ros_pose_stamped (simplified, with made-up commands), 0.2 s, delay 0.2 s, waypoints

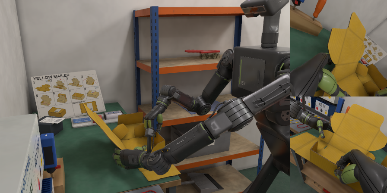R 485 -149 58, -1 30 -95, 98 19 5, 0, tips 16 44 122, 22 56 125, 4 55 124, -12 53 121, -27 54 109. L 633 -24 63, -24 -94 -24, -97 22 11, 96, tips 15 14 122, 21 -108 123, 4 -108 124, -13 -109 121, -28 -106 101. Base. Camera 820 932 556, -25 -93 -27, -96 26 -3
right_pose: {position: {x: 0.4845, y: -0.1486, z: 0.0578}, orientation: {x: -0.627, y: -0.764, z: -0.114, w: 0.099}}
right_gripper: {position: 0.0000}
right_thumb: {thumb_x: 0.0161, thumb_y: 0.0437, thumb_z: 0.1219}
right_index: {index_x: 0.0217, index_y: 0.0558, index_z: 0.1250}
right_middle: {middle_x: 0.0040, middle_y: 0.0546, middle_z: 0.1238}
right_ring: {ring_x: -0.0125, ring_y: 0.0530, ring_z: 0.1212}
right_little: {little_x: -0.0272, little_y: 0.0544, little_z: 0.1092}
left_pose: {position: {x: 0.6327, y: -0.0240, z: 0.0626}, orientation: {x: 0.518, y: -0.593, z: 0.348, w: 0.509}}
left_gripper: {position: 0.0960}
left_thumb: {thumb_x: 0.0154, thumb_y: 0.0142, thumb_z: 0.1220}
left_index: {index_x: 0.0210, index_y: -0.1076, index_z: 0.1228}
left_middle: {middle_x: 0.0038, middle_y: -0.1082, middle_z: 0.1245}
left_ring: {ring_x: -0.0127, ring_y: -0.1090, ring_z: 0.1206}
left_little: {little_x: -0.0282, little_y: -0.1062, little_z: 0.1010}
base: {forward: 0.0000, left: 0.0000, turn_left: 0.000}

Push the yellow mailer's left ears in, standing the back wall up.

right_pose: {position: {x: 0.4845, y: -0.1484, z: 0.0579}, orientation: {x: -0.627, y: -0.765, z: -0.113, w: 0.099}}
right_thumb: {thumb_x: 0.0193, thumb_y: 0.0761, thumb_z: 0.1027}
right_index: {index_x: 0.0193, index_y: 0.0315, index_z: 0.1125}
right_middle: {middle_x: 0.0049, middle_y: 0.0466, middle_z: 0.1194}
right_ring: {ring_x: -0.0116, ring_y: 0.0485, ring_z: 0.1187}
right_little: {little_x: -0.0280, little_y: 0.0547, little_z: 0.1092}
left_pose: {position: {x: 0.6005, y: -0.0314, z: 0.0718}, orientation: {x: 0.568, y: -0.543, z: 0.376, w: 0.490}}
left_thumb: {thumb_x: 0.0155, thumb_y: 0.0199, thumb_z: 0.1182}
left_index: {index_x: 0.0210, index_y: -0.1148, index_z: 0.1188}
left_middle: {middle_x: 0.0038, middle_y: -0.1141, middle_z: 0.1205}
left_ring: {ring_x: -0.0127, ring_y: -0.1149, ring_z: 0.1176}
left_little: {little_x: -0.0286, little_y: -0.1117, little_z: 0.0973}
base: {forward: -0.0001, left: 0.0000, turn_left: -0.001}
